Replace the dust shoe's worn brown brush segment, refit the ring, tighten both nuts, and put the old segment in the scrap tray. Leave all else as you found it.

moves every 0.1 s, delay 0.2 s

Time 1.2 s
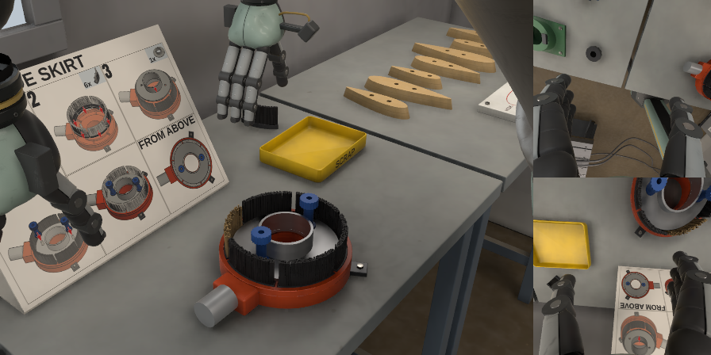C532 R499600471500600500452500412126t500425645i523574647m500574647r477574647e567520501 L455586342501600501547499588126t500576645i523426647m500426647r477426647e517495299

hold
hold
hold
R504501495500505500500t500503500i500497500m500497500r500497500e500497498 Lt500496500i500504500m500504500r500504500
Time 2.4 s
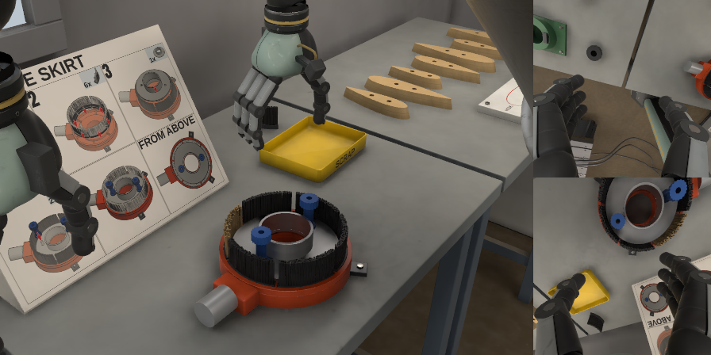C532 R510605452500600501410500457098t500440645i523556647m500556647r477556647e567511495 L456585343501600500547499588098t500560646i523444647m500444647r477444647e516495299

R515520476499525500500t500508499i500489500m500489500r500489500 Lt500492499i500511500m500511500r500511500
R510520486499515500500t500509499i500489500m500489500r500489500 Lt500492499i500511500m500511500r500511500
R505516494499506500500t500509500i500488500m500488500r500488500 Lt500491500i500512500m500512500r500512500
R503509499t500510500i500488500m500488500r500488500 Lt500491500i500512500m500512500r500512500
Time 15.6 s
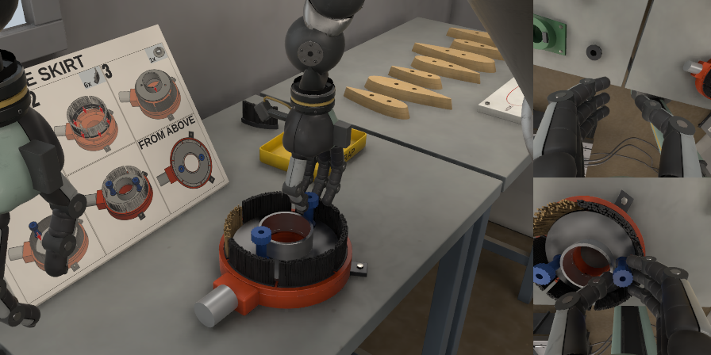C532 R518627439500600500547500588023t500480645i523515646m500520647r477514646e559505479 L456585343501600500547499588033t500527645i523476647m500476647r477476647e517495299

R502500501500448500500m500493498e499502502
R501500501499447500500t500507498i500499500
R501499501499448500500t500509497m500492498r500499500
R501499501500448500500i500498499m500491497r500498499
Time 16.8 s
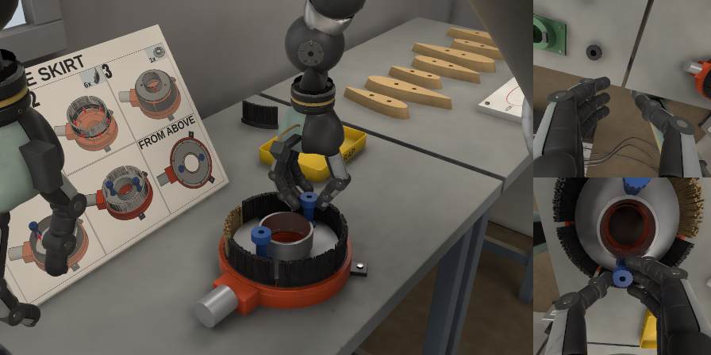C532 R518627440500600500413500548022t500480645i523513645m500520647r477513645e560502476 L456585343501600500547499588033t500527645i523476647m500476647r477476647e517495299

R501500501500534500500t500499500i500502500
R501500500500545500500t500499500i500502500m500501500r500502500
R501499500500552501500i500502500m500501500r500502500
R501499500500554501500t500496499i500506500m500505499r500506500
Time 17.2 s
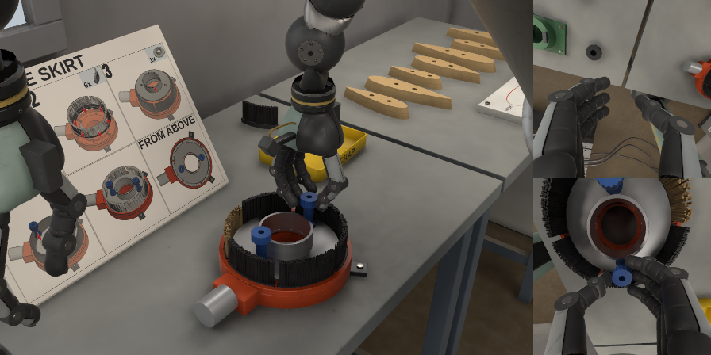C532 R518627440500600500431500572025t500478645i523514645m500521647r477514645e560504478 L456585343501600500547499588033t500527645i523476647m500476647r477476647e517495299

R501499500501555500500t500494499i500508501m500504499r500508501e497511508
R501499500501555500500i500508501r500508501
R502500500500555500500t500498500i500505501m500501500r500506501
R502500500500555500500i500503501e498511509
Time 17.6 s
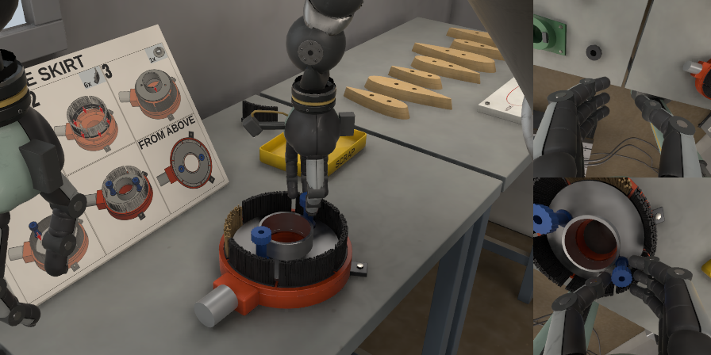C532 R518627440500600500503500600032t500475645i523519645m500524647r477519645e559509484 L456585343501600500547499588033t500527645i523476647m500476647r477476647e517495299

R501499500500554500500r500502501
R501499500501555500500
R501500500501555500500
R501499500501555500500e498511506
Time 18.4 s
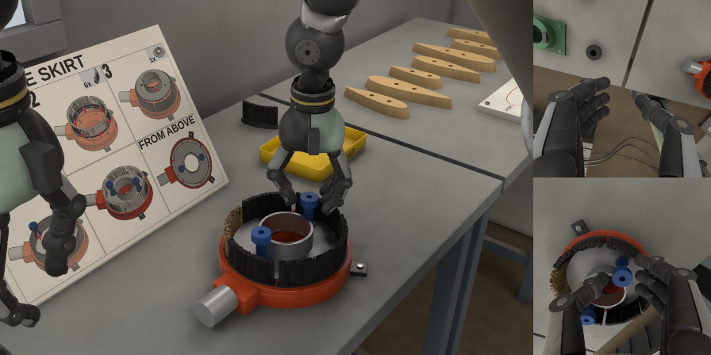C532 R518627440500600500599500489035t500473645i523524646m500525647r477525647e558519491 L456585343501600500547499588033t500527645i523476647m500476647r477476647e517495299

R502499500501554500500
R502499500500555500500e498511503
R501499500500555500500
R501499500500556500500
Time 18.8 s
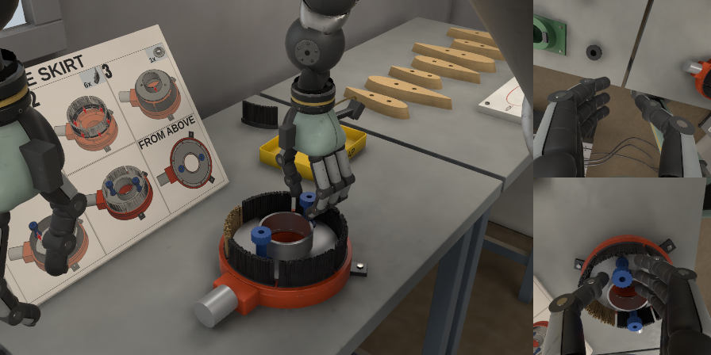C532 R518627440500600500559500419035t500473645i523524646m500525647r477525647e557524494 L456585343501600500547499588033t500527645i523476647m500476647r477476647e517495299

R501500500501555500500e498509503
R501500501501555500500e499497498
R501499500500554500500
R502499500500555500500e500503501
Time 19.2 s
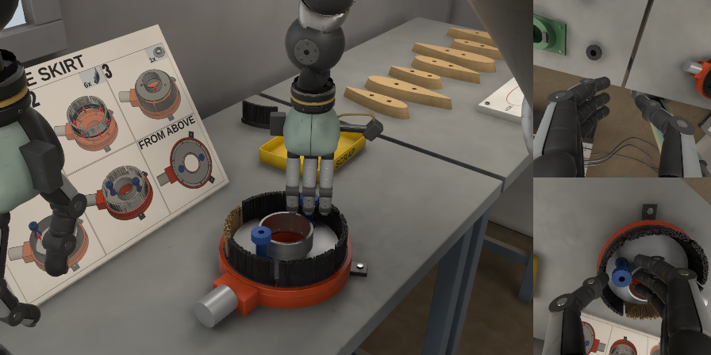C532 R518627440500600500481500402035t500473645i523524646m500525647r477525647e557528495 L456585343501600500547499588033t500527645i523476647m500476647r477476647e517495299

R502500501501555500500e500497498
R501499501501555500500e500497499
R501499500500554501500
R502499500500543501500
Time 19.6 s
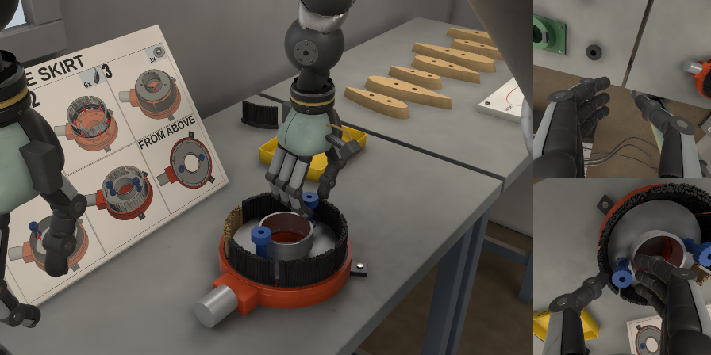C532 R518627440500600500410500457035t500473645i523524646m500525647r477525647e557527495 L456585343501600500547499588033t500527645i523476647m500476647r477476647e517495299

R502500500500521500500
hold
hold
hold
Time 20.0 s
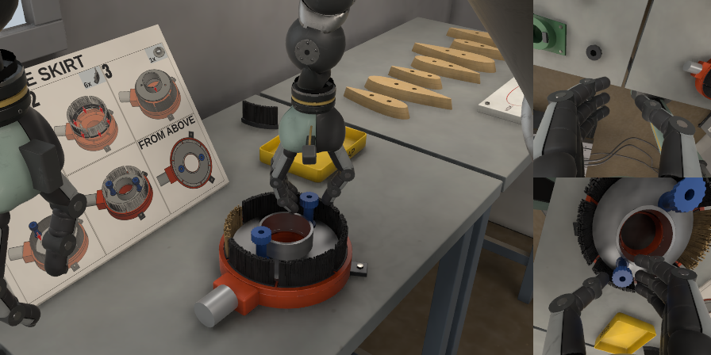C532 R518627440500600500400500504035t500473645i523524646m500525647r477525647e557530496 L456585343501600500547499588033t500527645i523476647m500476647r477476647e517495299

Rt500503500i500497500m500497500r500497500
R502500501500498500500t500504500i500495500m500495500r500495500
R502500501500497500500t500504500r500495500
R501499500500494500500t500504500i500495500m500495500r500495500e500496498
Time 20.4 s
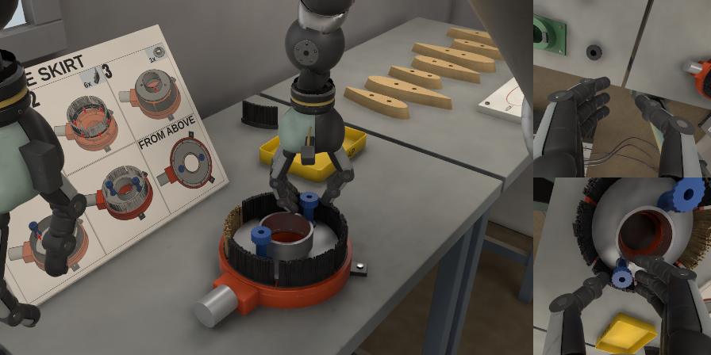C532 R518628440500600500400500504033t500474645i523523646m500524647r477524647e557530496 L456585343501600500547499588033t500527645i523476647m500476647r477476647e517495299

R501499500500483500500t500504500m500496500
R502499500500471500500t500500501i500501500m500499500r500499500
R502499500499460500500t500504499i500499499m500498499r500499499
R502500501499452500500t500509497i500497499m500495498r500496499e501490496
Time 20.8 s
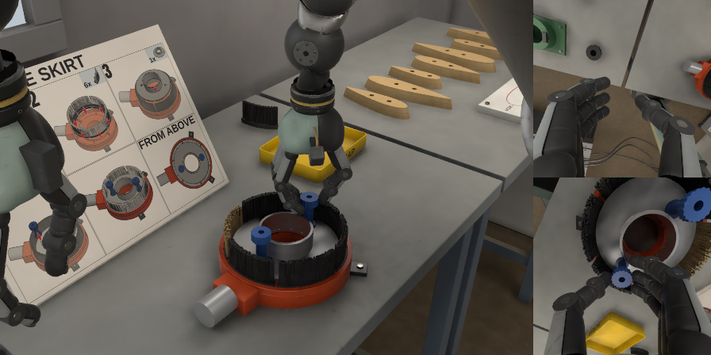C532 R518628440500600500401500485025t500478645i523518646m500521647r477518647e557528495 L456585343501600500547499588033t500527645i523476647m500476647r477476647e517495299

R501500501499448500500t500512495i500494498m500493497r500495498
R501499500499448500500t500510496m500493498
R501499500499448500500t500510497i500495499m500491498r500496499e500489493
R501498500500447501500
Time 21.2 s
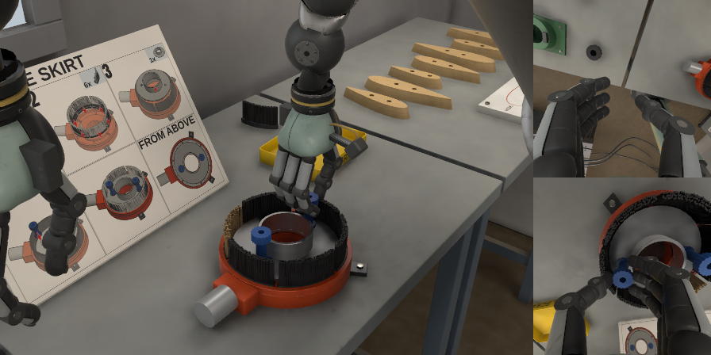C532 R518628440501600500443500418022t500480644i523514645m500521646r477514645e558524494 L456585343501600500547499588033t500527645i523476647m500476647r477476647e517495299

R501499499500447501500
R501499499499447500500t500510497m500489497r500498500
R501499499499447499500i500499500e500489492
R501499499500448500500t500511496
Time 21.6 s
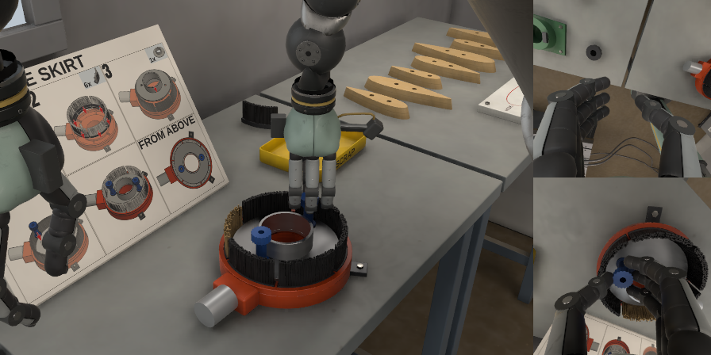C532 R518628440500600500509500400022t500480644i523511644m500520647r477512645e558520492 L456585343501600500547499588033t500527645i523476647m500476647r477476647e517495299

R502499499500448500500m500490497
R502499499499448500500t500509497e501489492
R502499499499447500500t500508498i500501501m500491498r500501501
R503499500499447500500t500507498i500502501
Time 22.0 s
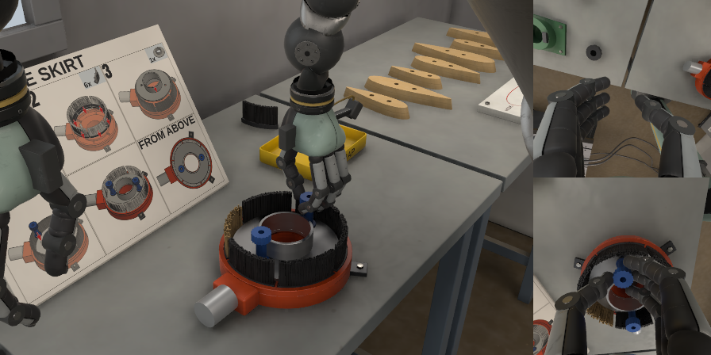C532 R518628440500600500576500436022t500481644i523511644m500520647r477511645e558516488 L456585343501600500547499588033t500527645i523476647m500476647r477476647e517495299

R503499500499448500500t500506498m500492498r500502501e501490490
R503499500500448500500t500505498i500502500m500494498r500502500
R503500500500448500500t500504499i500502501m500495499
R503500500499448500500t500503499i500502501r500502500e500490489
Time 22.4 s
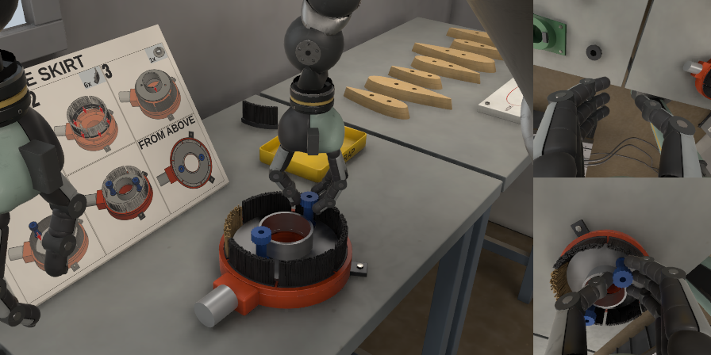C532 R518627440500600500600500509022t500480645i523512645m500520647r477512646e559511485 L456585343501600500547499588033t500527645i523476647m500476647r477476647e517495299

R502499501499448500500t500505498i500501500m500494498r500501500
R503499501500447500500t500506498m500493498
R503500500500447500500t500507498i500499499r500499500e499500498
R502500500499448499500t500509497i500498500m500492498r500498500
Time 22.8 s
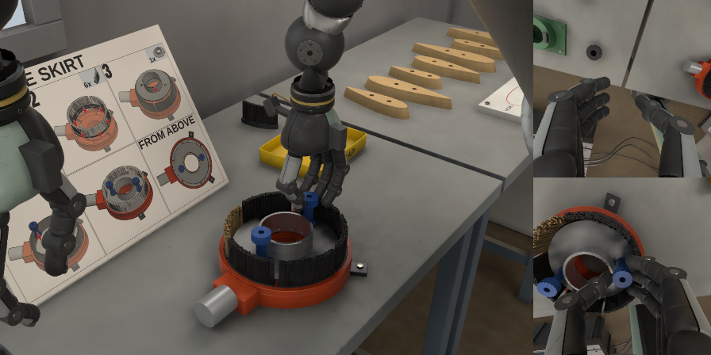C532 R518627440500600500564500577023t500479645i523514646m500520647r477514645e559506480 L456585343501600500547499588033t500527645i523476647m500476647r477476647e517494299

R502499501499448499500t500511496i500498499m500491497r500497499e499504503
R502499501500448500500t500509497
R502500501499447500500i500499500m500492498r500499500e499502501
R502499501499447500500t500507498i500500501e500502502
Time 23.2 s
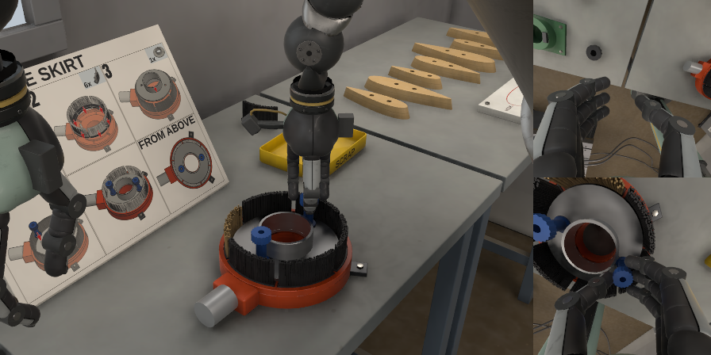C532 R518627439500600500491500600022t500480644i523512645m500520647r477512645e559505479 L456585343501600500547499588033t500527645i523476647m500476647r477476647e517494299

R502499502499448500500i500501501r500501501
R502499502500451500500t500506498m500493498
R501500501500470500500t500504499i500502500m500494498r500502500
R501500501500488500500t500503499r500502500
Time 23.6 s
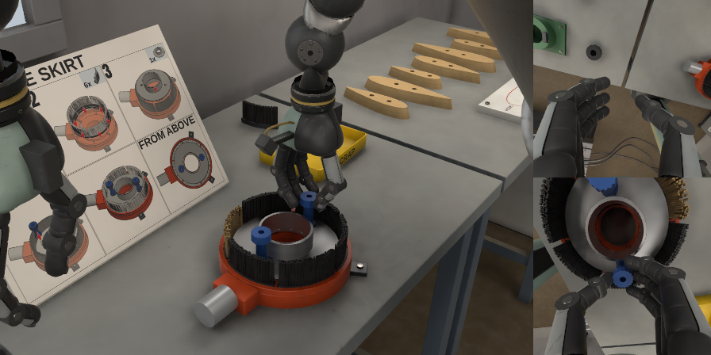C532 R518627440500600500418500558023t500480645i523512646m500521647r477512646e560504478 L456585343501600500547499588033t500527645i523476647m500476647r477476647e517495299

Rt500502500i500502501m500495499r500503501
Rt500503499m500494498
R502499501500502500500i500501500m500495499r500501500
R502499501500506500500t500502499i500499499m500498499r500499499
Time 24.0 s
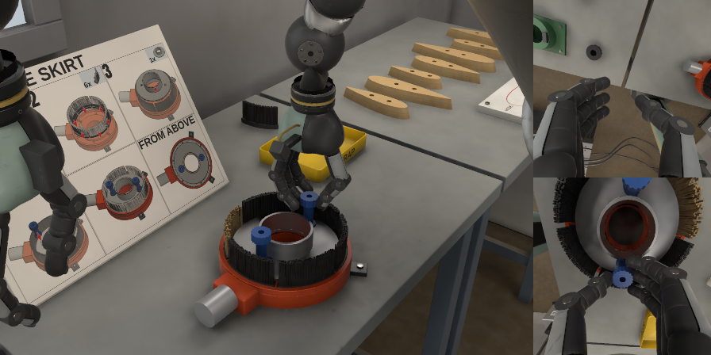C532 R518627440500600500413500549023t500479645i523514646m500520647r477514646e560503477 L456585343501600500547499588033t500527645i523476647m500476647r477476647e517495299

R502500501500513500500t500500499m500501500
R501500501500527501500t500499500i500501500r500500499
R501499500500540501500t500499500m500501500r500501500
R501499500500548500500t500499500i500502500m500501500r500502500
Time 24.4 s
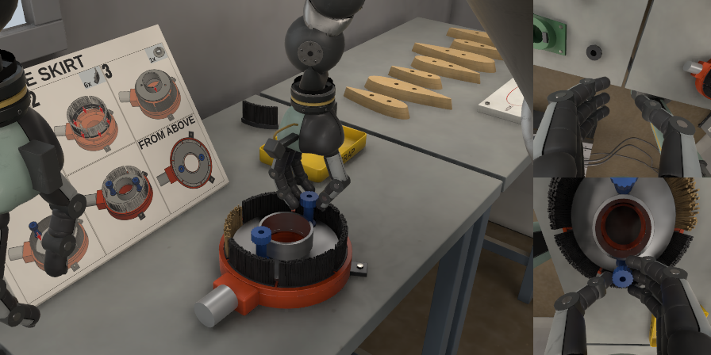C532 R518627440500600500421500562025t500479645i523514645m500522647r477514645e560504478 L456585343501600500547499588033t500527645i523476647m500476647r477476647e517495299

R501499500501553500500t500497500i500504500m500503500r500504501e497510508
R501499500501555500500t500494500i500508501m500505500r500509501
R501499500501555500500t500494500i500508501m500503500r500509501
R501500500501555501500t500497500i500507501e497511509
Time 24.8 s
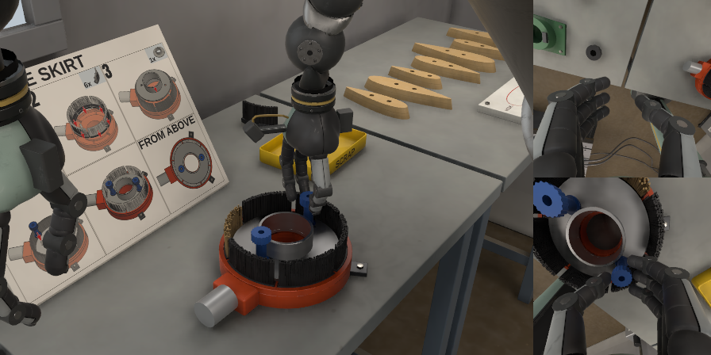C532 R518627440500600500483500599029t500476645i523517646m500523647r477516646e559508482 L456585343501600500547499588033t500527645i523476647m500476647r477476647e517495299

R501500500501555501500
R502499500500554500500t500501500r500502500
R501499501500555500500e499512508
R501500500501556500500m500499499
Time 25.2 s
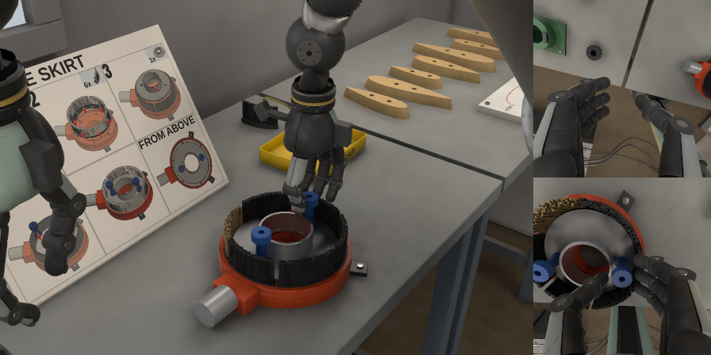C532 R518627440500600500561500579036t500472645i523524647m500526647r477524646e558513486 L456585343501600500547499588033t500527645i523476647m500476647r477476647e517494299

R501499500501555500500
R502499500501554500500e498511507
R502499500501554500500
R501500500500555501500
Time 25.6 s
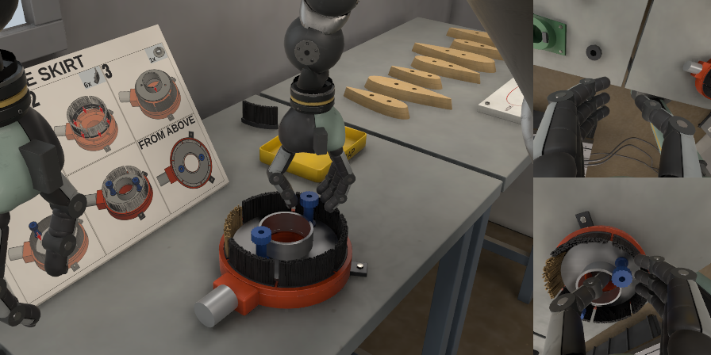C532 R518627440500600500600500509034t500473645i523525647m500525646r477525646e558518490 L456585343501600500547499588033t500527645i523476647m500476647r477476647e517495299

R501500501500555501500e499511505
R502499501501555500500
R502499500501555500500
R501500500500554500500
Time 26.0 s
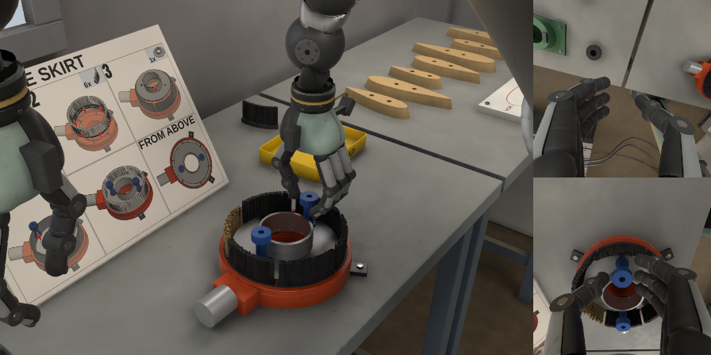C532 R518627440500600500574500432034t500473645i523525647m500525646r477525646e558523493 L456585343501600500547499588033t500527645i523476647m500476647r477476647e517495299

R501500500500555500500e498510503
R501499501501555500500e498506501
R501499500501556500500e499497498
R502500500500555500500
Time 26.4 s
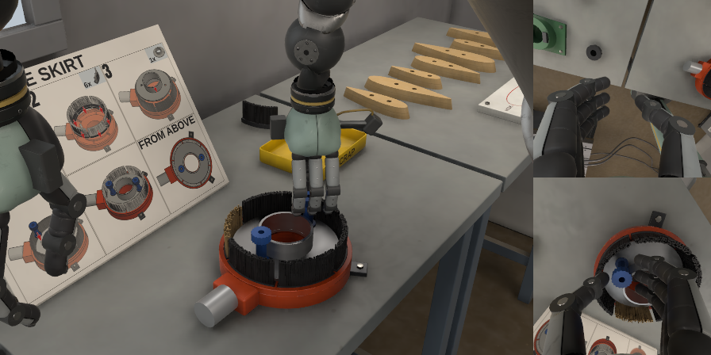C532 R518627440500600500501500400034t500473645i523525647m500525646r477525646e557527495 L456585343501600500547499588033t500527645i523476647m500476647r477476647e517495299

R502499500500555500500e500505502
R502499501500555500500e501497499
R501499501501555500500
R501499500501555500500e498506501
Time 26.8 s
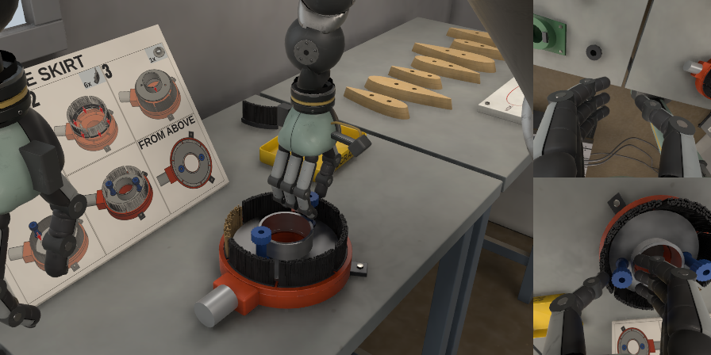C532 R518627440500600500427500432034t500473645i523525647m500525646r477525646e557528496 L456585343501600500547499588033t500527645i523476647m500476647r477476647e517495299

R501500500500552501500
R501499501500532501500
R502499500500512500500
hold
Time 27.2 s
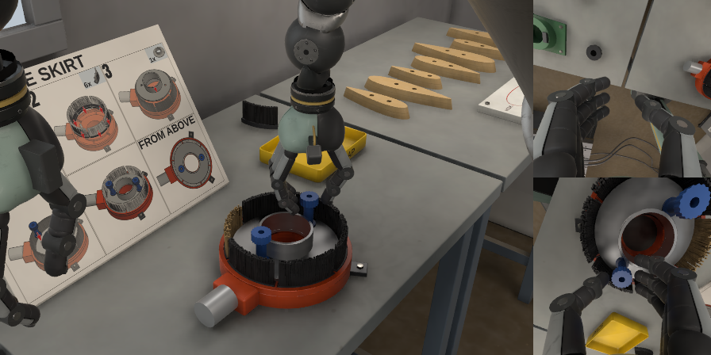C532 R518627440500600500400500504034t500473645i523525647m500525646r477525646e557530497 L456585343501600500547499588033t500527645i523476647m500476647r477476647e517495299

hold
R501500501t500502500i500498500m500499500r500499500
R501501501500498500500t500505500i500495500m500496500r500496500
R502501501500497500500t500505500i500495500
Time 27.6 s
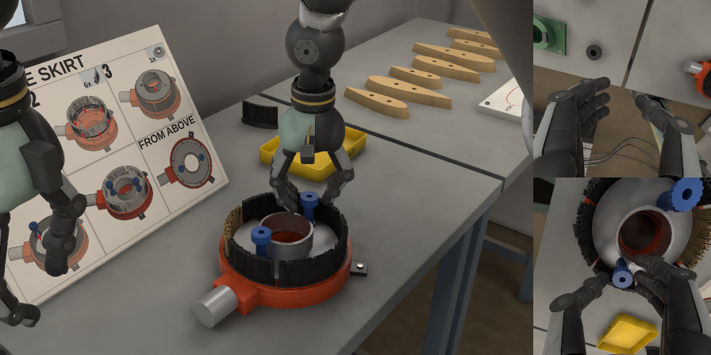C532 R518627440500600500400500506034t500473645i523525647m500525646r477525646e557530496 L456585343501600500547499588033t500527645i523476647m500476647r477476647e517495299

R502500500500493500500t500505500i500495500m500496500r500496500e500496498
R501499500500483501500t500505500i500496500m500496500r500496500
R501499500500472501500t500501500i500499500m500500501r500501500
R501499501500460500500t500506498i500498499m500498499r500499499
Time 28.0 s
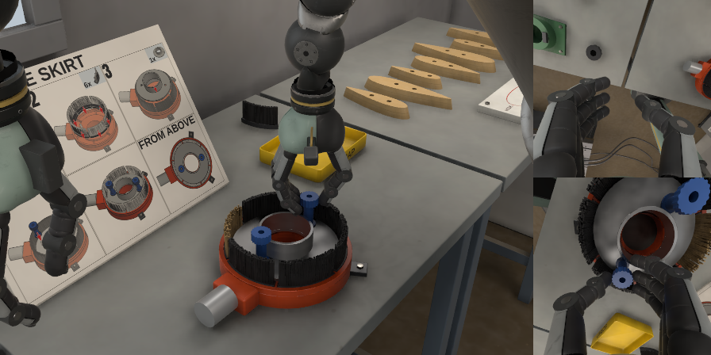C532 R518628440500600500400500496025t500478645i523519647m500521646r477521646e557530496 L456585343501600500547499588033t500527645i523476647m500476647r477476647e517495299

R501499501499452500500t500510496i500496498m500495498r500497499e501490496
R501499500499448500500t500512495i500495498m500494497r500495498
R501499500499448500500t500512496i500495499m500492498r500494499
R501499500499447500500e500490494
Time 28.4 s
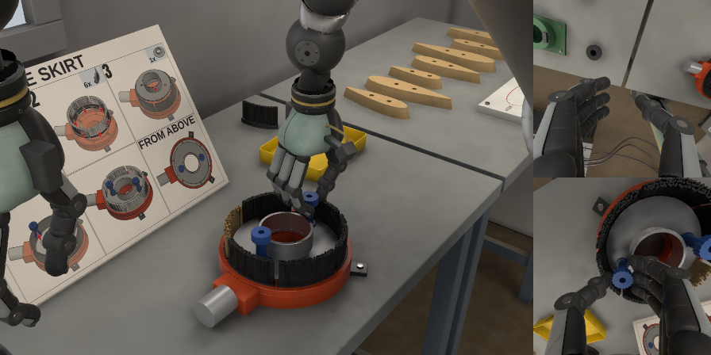C532 R518628440500600500427500431023t500480644i523515645m500521646r477518645e558525494 L456585343501600500547499588033t500527645i523476647m500476647r477476647e517495299

R501499499499447501500
R501498499500447501500m500490498
R501498499500448500500i500499500r500499500e500489492
R501499498499447500500t500511496m500489497
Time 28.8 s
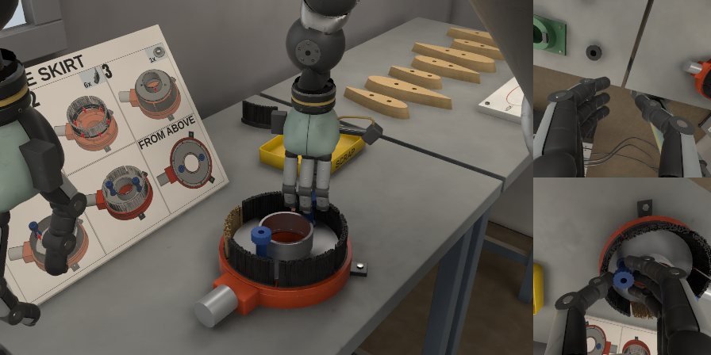C532 R518628440500600499488499401023t500481644i523512645m500522647r477514645e558522493 L456585343501600500547499588033t500527645i523476647m500476647r477476647e517494299

R502499499499448500500i500499500r500499500
R502499499499448500500e500488491
R502499499500447500500
R503499499500447500500t500510497m500490497
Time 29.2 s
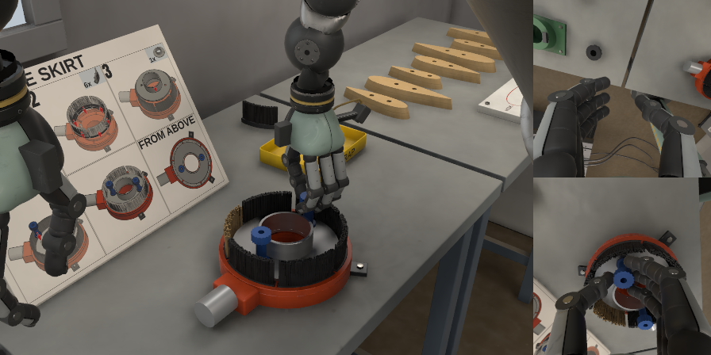C532 R518628440500600499562499421022t500481644i523511645m500521647r477513645e558518491 L456585343501600500547499588033t500527645i523476647m500476647r477476647e517495299

R503499499499448500500r500501500
R503499499499448500500t500509497e501489491
R503499500499447500500i500501500m500491497
R504499500500447500500t500508498r500501501
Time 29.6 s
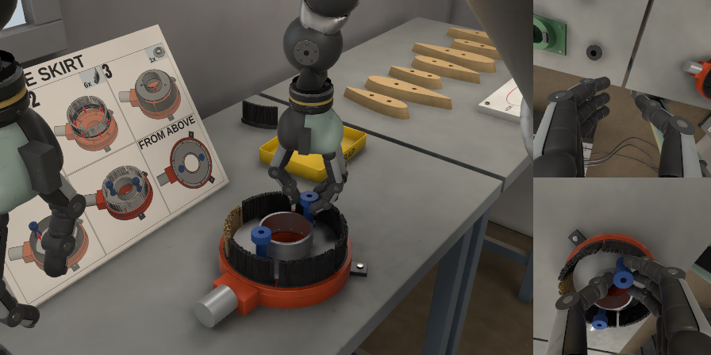C532 R517628440500600499599500488023t500481645i523511645m500521647r477513645e559513487 L456585343501600500547499588033t500527645i523476647m500476647r477476647e517495299

R503499500500447500500m500492498e500489487
R503499501499448500500
R503499501499448500500t500507498i500501501
R503500501499447500500t500506498i500502501m500493498r500501500e499498496
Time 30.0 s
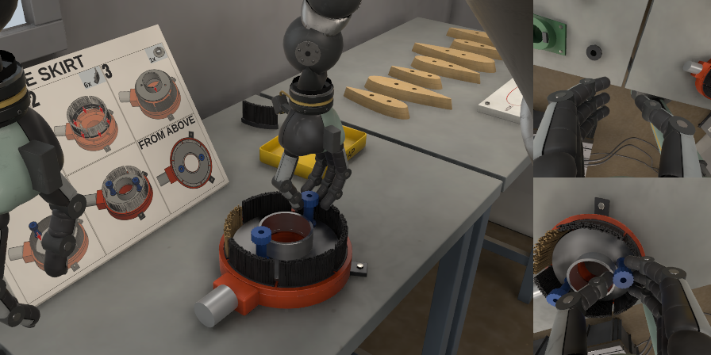C532 R517627440500600500578500562023t500480645i523512645m500521647r477515645e559508482 L456585343501600500547499588033t500527645i523476647m500476647r477476647e517495299

R503500501500447500500t500505498m500494498r500502500
R503500502500447500500t500503499i500502501m500495499e499498495
R503499502500448500500t500503499r500502501e499502501
R502499501499448500500t500505498i500501500m500494498r500501500
